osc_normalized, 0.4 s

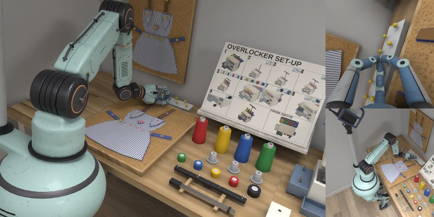R 608 -12 26, 83 -47 -30, -26 15 -95, 5, tips 0 -9 146, 10 6 146, -9 6 146. Base. Camera -525 -574 668, 78 40 -49, 50 -86 9

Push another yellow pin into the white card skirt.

[-0.001, 0.000, -0.013, 0.000, 0.000, 0.000, 1.00, 0.000, 0.000, 0.000, 0.000, 0.000, 0.000, 0.000, 0.000, 0.000, 0.000, 0.000, 0.000]
